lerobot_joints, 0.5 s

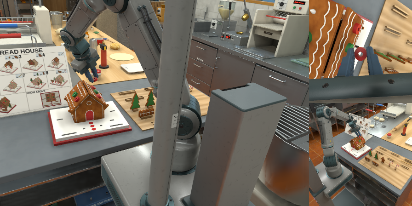R joints -54 26 -36 106 -15 49 4, 542 122 198, 23 -38 -90, 39 -81 44, 21. Torso joints 572. Base. Camera -429 406 603, 75 -47 -46, -50 -87 8
{"j1.pos": -54.0, "j2.pos": 25.6, "j3.pos": -36.2, "j4.pos": 105.7, "j5.pos": -14.6, "j6.pos": 49.2, "j7.pos": 3.9, "grip.pos": 19, "t1.pos": 572.4, "forward.pos": 0.0, "left.pos": 0.0, "turn_left.pos": 0.0}

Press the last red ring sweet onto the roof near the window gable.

{"j1.pos": -55.9, "j2.pos": 43.9, "j3.pos": -32.7, "j4.pos": 81.6, "j5.pos": -15.8, "j6.pos": 66.7, "j7.pos": 5.6, "grip.pos": 14, "t1.pos": 572.4, "forward.pos": 0.0, "left.pos": 0.0, "turn_left.pos": 0.0}
